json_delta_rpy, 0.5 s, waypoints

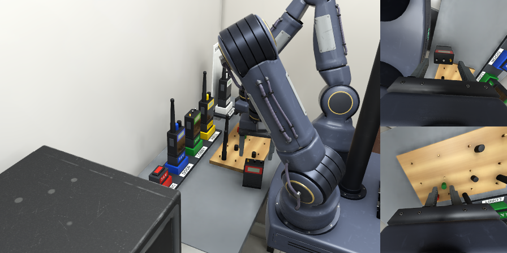R 347 -209 59, 0 0 -100, 17 99 0, 30. L 243 14 120, 0 0 -100, 97 23 0, 74. Base. Camera 17 915 763, 38 -77 -52, -89 -45 1

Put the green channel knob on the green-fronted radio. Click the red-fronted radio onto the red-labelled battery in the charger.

{"right": {"position": {"x": 0.0, "y": 0.0, "z": -18.0}}, "left": {"position": {"x": 0.0, "y": 0.0, "z": -40.0}, "rotation": {"roll": -0.1, "pitch": 0.2, "yaw": -0.9}}, "base": {"forward": 0.8, "left": -0.3, "turn_left": 0.0}}
